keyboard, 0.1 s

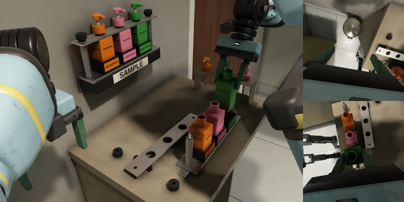R 196 351 630, -31 87 -38, -79 -1 61, 47. L -195 330 330, 0 100 0, 61 0 79, 110. Base. Camera 1309, -3 54 84, 100 6 0

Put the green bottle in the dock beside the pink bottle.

R> f3 x4
